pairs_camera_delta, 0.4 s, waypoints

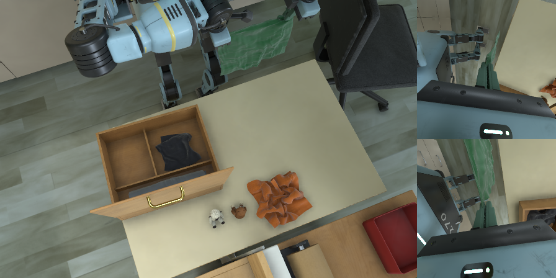R 25 -296 1111, 5 12 99, 33 93 -12, 2. L 238 -372 1120, -21 18 96, 33 94 -10, 2. Base. Camera 2017, 1 -34 -94

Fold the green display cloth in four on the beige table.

R: position x=-9 y=+12 z=+19 rotation rx=+0.0 ry=-0.1 rz=+0.0 grip=-2 | L: position x=-8 y=+11 z=+20 rotation rx=+0.0 ry=+0.1 rz=-0.1 grip=+1 | base forward=+0 left=+0 turn_left=+0.0
